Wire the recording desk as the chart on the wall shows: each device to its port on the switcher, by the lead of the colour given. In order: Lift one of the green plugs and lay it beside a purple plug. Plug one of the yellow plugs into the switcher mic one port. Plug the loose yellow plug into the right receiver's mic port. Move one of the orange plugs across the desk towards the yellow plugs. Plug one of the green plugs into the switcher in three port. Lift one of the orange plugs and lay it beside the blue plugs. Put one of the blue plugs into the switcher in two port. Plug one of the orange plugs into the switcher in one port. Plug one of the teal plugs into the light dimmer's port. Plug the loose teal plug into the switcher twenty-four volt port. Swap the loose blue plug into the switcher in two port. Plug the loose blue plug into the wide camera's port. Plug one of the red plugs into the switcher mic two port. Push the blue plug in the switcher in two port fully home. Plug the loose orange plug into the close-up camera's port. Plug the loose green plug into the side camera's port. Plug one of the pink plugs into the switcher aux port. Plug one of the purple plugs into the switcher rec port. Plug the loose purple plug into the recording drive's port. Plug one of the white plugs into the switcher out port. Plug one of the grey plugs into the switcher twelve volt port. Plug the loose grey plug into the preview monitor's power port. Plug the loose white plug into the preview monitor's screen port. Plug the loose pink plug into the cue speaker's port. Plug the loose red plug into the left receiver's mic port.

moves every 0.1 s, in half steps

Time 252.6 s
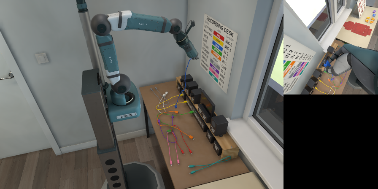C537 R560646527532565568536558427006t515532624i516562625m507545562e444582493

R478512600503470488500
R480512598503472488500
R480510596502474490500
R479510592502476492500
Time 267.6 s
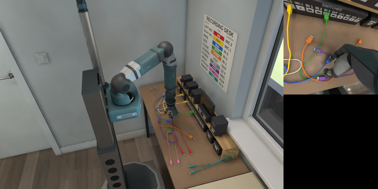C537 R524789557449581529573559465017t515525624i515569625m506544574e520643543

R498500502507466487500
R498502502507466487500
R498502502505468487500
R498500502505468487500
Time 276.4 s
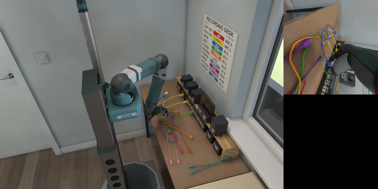C537 R524787558574567500500500600006t515533624i516562625m507545563e514668556

R502476498
Rt502513496i502487496
Rt501509498i501492498m500500499
R500500500
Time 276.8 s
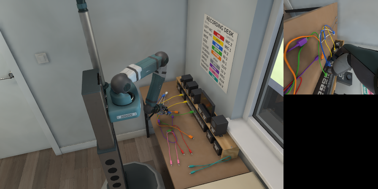C537 R524783558574567500500500600007t515532624i515562626m507545563e514665556

hold
hold
B507500500
B520500500
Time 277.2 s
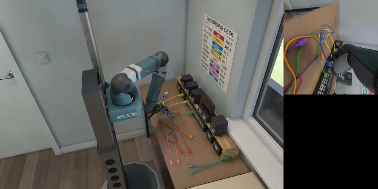C537 R525783558574567500500500600007t515532625i515562626m507545562e515665556

B536500500
R506502501500500500500 B548500500
B554500500
B552500499
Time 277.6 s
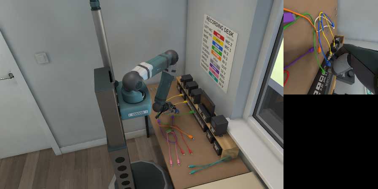C537 R543783562574567500500500600007t515532625i515562626m507545562e533665559

B544500499
B531500500
B515500500
hold
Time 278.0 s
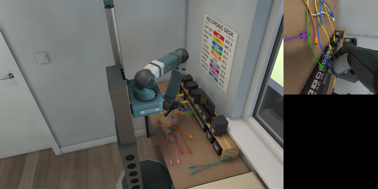C537 R557784565574567500500500600007t515532625i515562626m507545562e546665562

hold
hold
hold
hold
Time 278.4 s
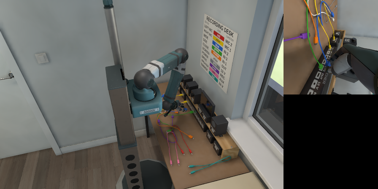C537 R557783564574567500500500600007t515532625i515562626m507545562e546665562

hold
R476500499500496500500
R449500497500490502500
R421500495500482502500
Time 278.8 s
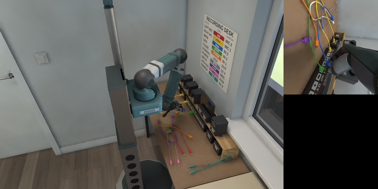C537 R551783564574567502497500600007t515532625i515562626m507545562e544666564

R407500496500478502500
R407500494500476502500t501510497i502490497
R419500494500478502500t501512496i502488496m500500501
R437500496500482502500t501514496i502486496
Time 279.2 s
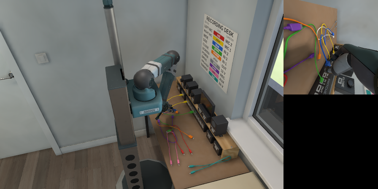C537 R533783563572568514481500598007t515532625i516562626m507545562e533673573

R457500499500488502500t501512496i502488496
R477502501500494502500t501509498i501491498
hold
R498500500i501491497
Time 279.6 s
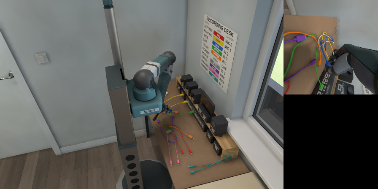C537 R527784563570569518475500597007t515532625i515563626m507545563e528675576

hold
hold
B501500500
B508500500
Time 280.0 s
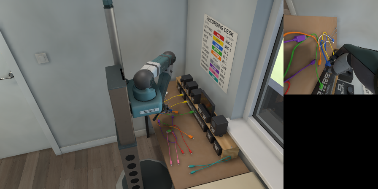C537 R527783563570569518475500597007t515532625i515562625m507545563e528675576

B522500500
R504502501500500500500 B537500500
R506502501 B549500500
B554500500
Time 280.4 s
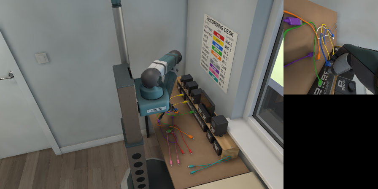C537 R541783566570569518475500597007t515532625i515562625m507545563e542675578

B553500500
B545500499
B533500499
B516500500
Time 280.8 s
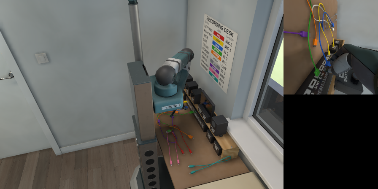C537 R560784570570569518475500597007t515532625i515562625m507545563e560675582

hold
hold
hold
hold
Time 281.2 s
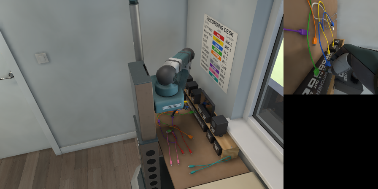C537 R560783570570569518475500597007t515532625i515562625m507545563e561675582

hold
hold
hold
R500500500
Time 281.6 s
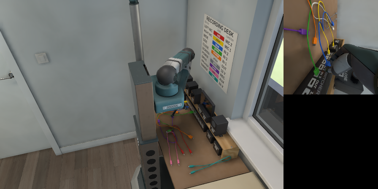C537 R560783570570569518475500597007t515532625i515562625m507545563e561675582

hold
hold
R495520511500498502500
R495540521499496504500
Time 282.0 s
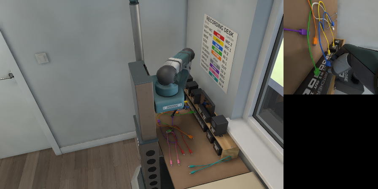C537 R560785571569570518474500597007t515532625i515562625m507545563e560676583

R506550526499500504500
R517550524499504504500t501511496i502490497
R525534518500506502500t501513496i502488497
R525516510500506500500t501515495i502486495
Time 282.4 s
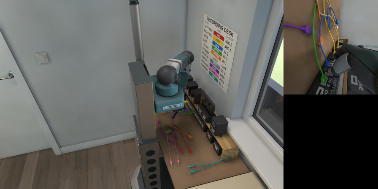C537 R563795576568571517476500597006t515533624i516562625m507545563e561680582

R516504503500504500500t501512496i502487496
R506500501t501509498i501491498
hold
hold
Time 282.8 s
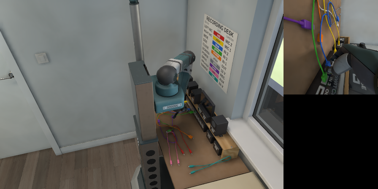C537 R565795576569571516478500598007t514532625i515563626m507545563e562680581

hold
hold
hold
R504498501497508512500
R506496501498514520500
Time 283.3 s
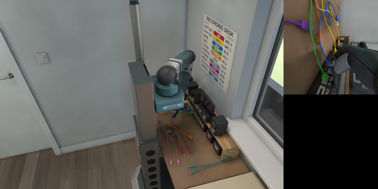C537 R565795576565575512481500598007t514533625i515563626m507545563e562678581

R506496501498512516500i502489497
Ri502490497
R500500500
hold
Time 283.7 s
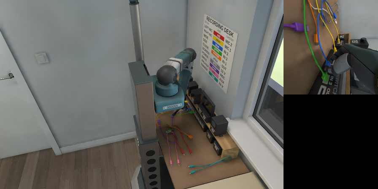C537 R566795576562578510485500599007t514532625i516562626m507545563e563675581

Ri501491497
hold
hold
hold
R504500501
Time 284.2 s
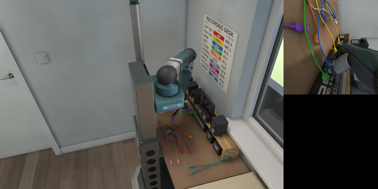C537 R566795576562578510485500599007t514532625i516562626m507545563e563675581

R508500502502502498500
R510500502
R510500502500502500500
R509498504500502500500
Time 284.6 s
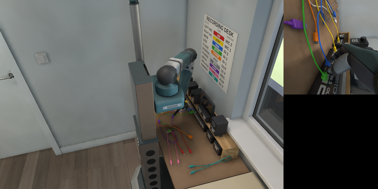C537 R567795577563577509486499599006t515533625i516563626m507545563e564675580

R510500502500502500500
Rt499510497i501488497
Rt499511496i502486496
Rt499513496i503484495
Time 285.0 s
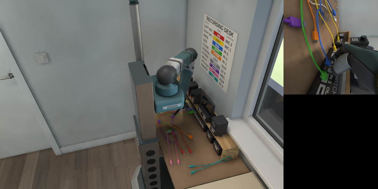C537 R568795577563577509487499599006t517534624i515564626m507545563e565674580

Rt499514495i503482494
Rt499516494i503480493
Rt499517494
hold
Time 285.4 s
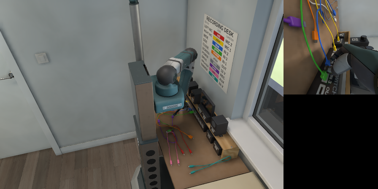C537 R568795577563577509487499599005t517534624i516563626m507545563e565674580

hold
R504500499494492490500t500524490i504473488
R507500497488482481500t500526489i504471487
R511502498487480477500i505470487
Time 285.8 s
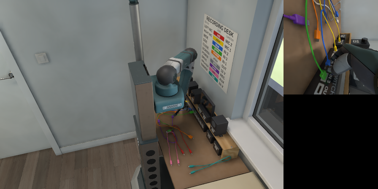C537 R568795576567574510481504598004t517535624i515563625m507545563e565675580

R515502499487480477500i505471488
R518502502485480476500t501525489
R520502502486482479500
R520502504493488484500
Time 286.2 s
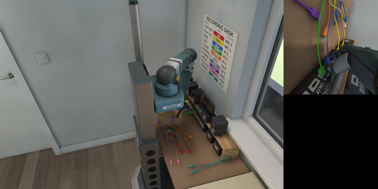C537 R570794576576563513469518593002t522539622i517566627m507545563e565675580

R512504503497498495500
R502502502507508508500
R497502503513516517500
R495502503515522524500
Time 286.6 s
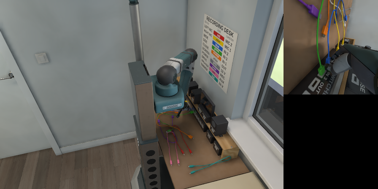C537 R571794576574566512473514595002t521539622i517566627m507545563e565675580

R493500503515522526500
R494500501514522521500
R498500502512518519500t500518493i502475491m500500499
R500500500508512512500t500511497i501483495
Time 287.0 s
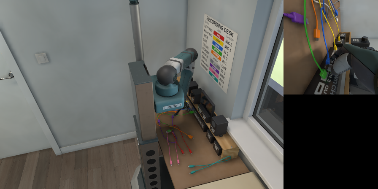C537 R569795576564576508486501599003t519537623i516565627m507545563e566674580

Rt500510497i501484495
R500500500t501512496i502485495
hold
hold
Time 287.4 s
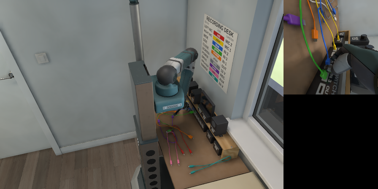C537 R569795577563577508488499599005t519536624i515565626m507545562e566674580

hold
hold
R494500499t501510497i502488497
R490500498500498500500t500508498i501490498
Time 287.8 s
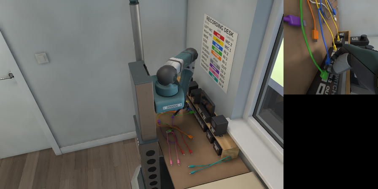C537 R569795576563578508488499599005t519535624i515565626m507545562e566674580

R486500497500496500500t500506498i501492498m500500501
R486500499t499505498
R488500499500496500500t499504499i501493498m500499502
R488500497t498504499m500499503
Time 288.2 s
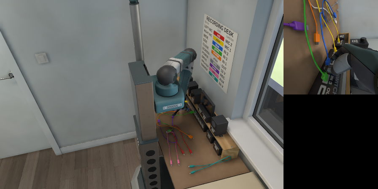C537 R566795576562577510485499599006t518534624i515564626m507544563e564675581

R492500498t498504499i500495499m500499503
Rm500500503
Ri501495499
Rm500500502
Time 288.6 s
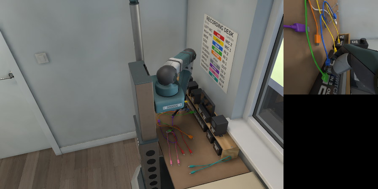C537 R565795576562578510485499599006t517533624i515565626m507544567e563676581

hold
hold
hold
hold
Rt502508498i501492498
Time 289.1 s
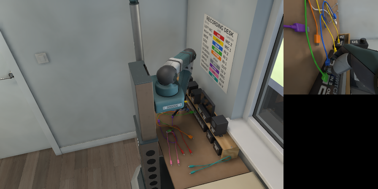C537 R565795576562578510485499599006t517533624i515565626m507544568e563675581

Rt502510497i501491498m500501498
Rm500500497
hold
Rm500500497
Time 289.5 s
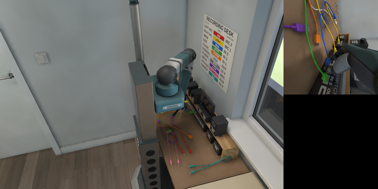C537 R565795576562578510485499599005t518535624i515565626m507544565e563675581

hold
hold
hold
R477492493500494500500
R456486484500490502500
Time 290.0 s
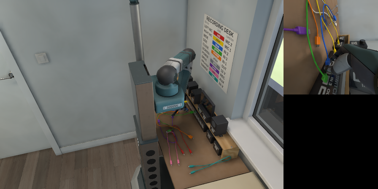C537 R562794575562578512482499598005t518535624i515565626m507544563e562676582

R456488468498498510500
R469496454498510516500
R483500455498514516500
R491502467497512512500
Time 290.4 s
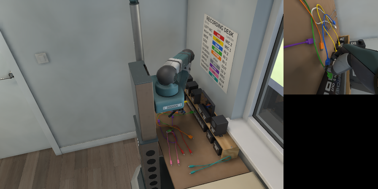C537 R556793568555583508487499599005t518535624i515565626m507544563e560677582

R496502483498508508500
R499500494
hold
hold
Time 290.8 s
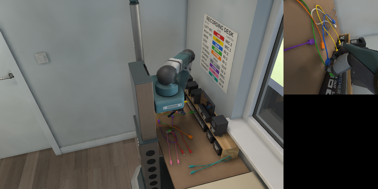C537 R556793565553585505491499600005t518535624i515565626m507544563e561677582

hold
hold
B493500501
B479500502
B463500503
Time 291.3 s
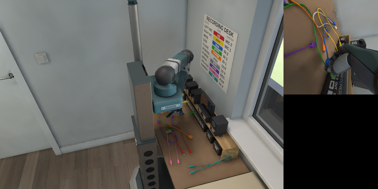C537 R551794564552585506491499600005t518535624i515565626m507544563e558677581

B456500504
B458500504
B469500503
B485500501
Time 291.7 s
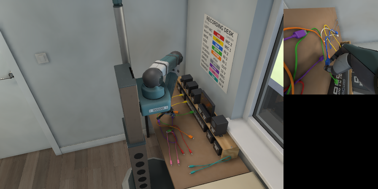C537 R534793561553585506490499599005t518535624i515565626m507544563e541677578

hold
hold
hold
hold
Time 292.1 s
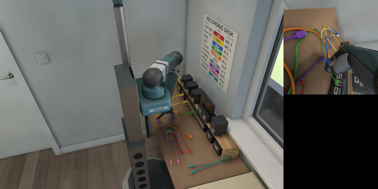C537 R534793562553585506490499599005t518535624i515565626m507544563e540677578

R517500496500510502500
R537502492499520506500
R550502489498526508500
R557504487498530510500
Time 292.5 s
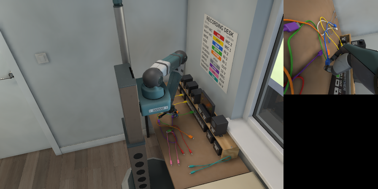C537 R541794560550587500501500600005t518535624i515565626m507544563e547675574

R559506483500532510500
R558510481500530510500
R539518472498524508500m500501500
R516524465499518506500t500510497
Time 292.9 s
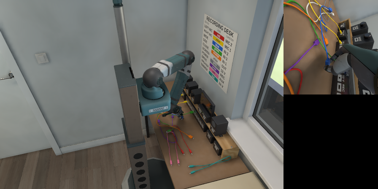C537 R551797555542590488524502597005t518535624i515565626m507545563e558672566

R496524464500512502500t500509498
R487522468500506500500
R485518476t500508497
R490514483500502500500
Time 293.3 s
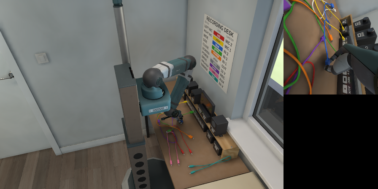C537 R549802549541590486528502596005t518535624i515565626m507545563e560679562

R496508491
hold
hold
hold
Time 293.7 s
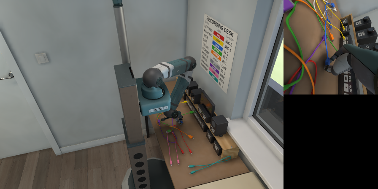C537 R549802548541590486529502596005t518535624i515565626m507545563e560681562

hold
hold
hold
hold
Rt500506499i501494499
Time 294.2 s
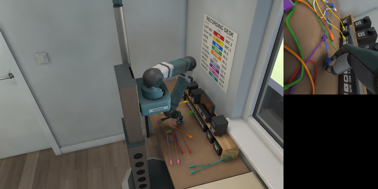C537 R549802548541590486528502596005t518535624i515565626m507545563e560680562

Rt500501500i500499500
Rt500498500i500501500
Rt500496500i500503500
Rt500494500i500505499m500500501
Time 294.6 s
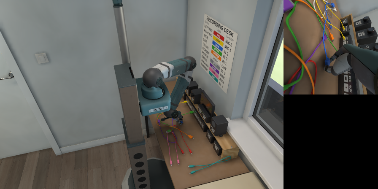C537 R549802548541590486528502596008t518533624i515567626m507545563e560680562

Rt498494500i500503499m500498504
Ri500500499m499499506
Rt497497501m499500506
R500494500t498497500i501500500m500500503
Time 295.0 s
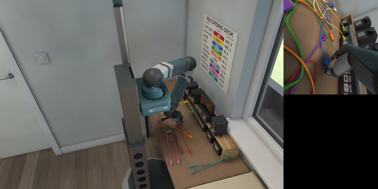C537 R549802548541590486528502596015t516527624i515569625m506544568e560680562

R500480498i501500500m500500502
R501466494500502500500i499500500m500500502
R504458482500506500500i499500500m500500502
R505462479500510500500m500500502
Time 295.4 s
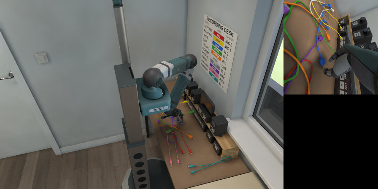C537 R549796546540590485530502595017t515525624i515570625m506544571e562675561

R504478484m500500502
Rm500500502
Rm500500502
hold
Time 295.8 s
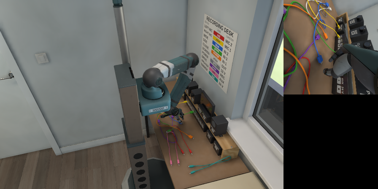C537 R549793544540590484533502594017t515525624i515570625m506543574e563673559

hold
hold
hold
R498498508504508507500
R496494516510516517500
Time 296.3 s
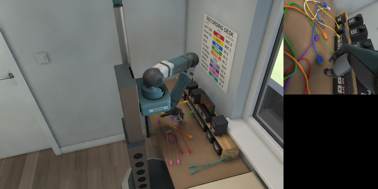C537 R549793545536592485537501593017t515525624i515570625m506543574e563673560

R493492519513522522500
R493494519513524522500
R494496517510520519500
R495496513507516514500
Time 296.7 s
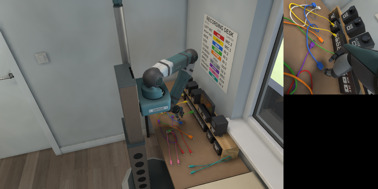C537 R547792549520597489550500586017t515525624i515570625m506543574e562667562

R496496507504508509500
hold
R500500500500500500500
hold
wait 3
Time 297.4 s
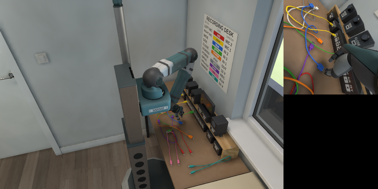C537 R547792550518598489553500585017t515525624i515570625m506543574e561666562

R502522500t500501500i501497499
R502542499t500504500i501494499m500500498
R502544499t500501500i500498500m500500501
R502536500t500503500i500496500m500500499
